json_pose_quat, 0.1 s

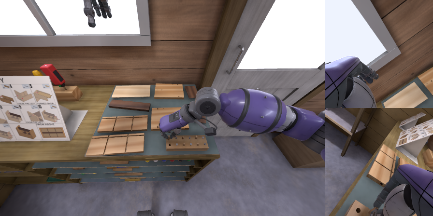R 368 -28 80, 1 0 -100, -2 100 0, 0, tips 15 36 124, 16 55 126, 7 44 68, -10 41 60. L 555 175 441, 0 0 -100, -100 0 0, 96, tips 15 12 123, 21 -106 124, 4 -106 125, -13 -107 122. Base. Head 0 49. Camera 159 0 502, 66 0 -75, 0 -100 0
{"right": {"position": [0.368, -0.028, 0.080], "rotation": [0.003, -0.008, 1.000, 0.001], "gripper": 0.000, "thumb": [0.015, 0.036, 0.124], "index": [0.016, 0.055, 0.126], "middle": [0.007, 0.044, 0.068], "ring": [-0.010, 0.041, 0.060]}, "left": {"position": [0.555, 0.175, 0.441], "rotation": [0.000, -0.707, 0.708, -0.002], "gripper": 0.096, "thumb": [0.015, 0.012, 0.123], "index": [0.021, -0.106, 0.124], "middle": [0.004, -0.106, 0.125], "ring": [-0.013, -0.107, 0.122]}, "base": [0.000, 0.000, 0.000], "head": [0.000, 0.856]}

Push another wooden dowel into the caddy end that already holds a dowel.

{"right": {"position": [0.412, -0.015, 0.084], "thumb": [0.015, 0.041, 0.123], "index": [0.017, 0.051, 0.124]}}
